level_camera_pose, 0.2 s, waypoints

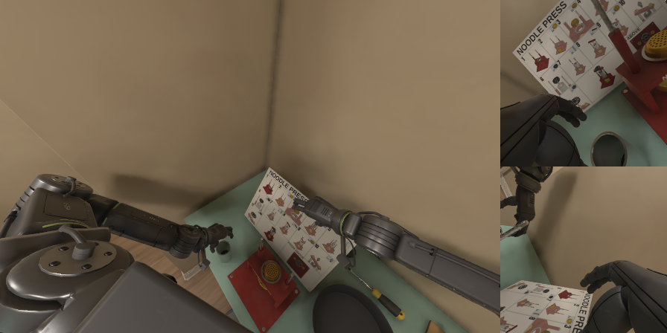R 177 476 269, -1 89 45, -77 -29 56, 69, tips 13 -2 104, 20 80 105, 5 80 105, -8 34 55, -18 33 50. L -108 656 252, 0 100 2, -72 1 -70, 69, tips 12 1 104, 20 -80 105, 5 -80 105, -8 -34 55, -18 -33 50. Base. Camera 800, 0 70 71, 100 0 0
R544619317499589545423471556069t500500500i500500500m500500500r500500500l500500500 L473664313500600502428501430069t500500500i500500500m500500500r500500500l500500500 B500500500

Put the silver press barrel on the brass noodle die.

R549607327507585552431467564069 L473667313500600500428500431068i500501500
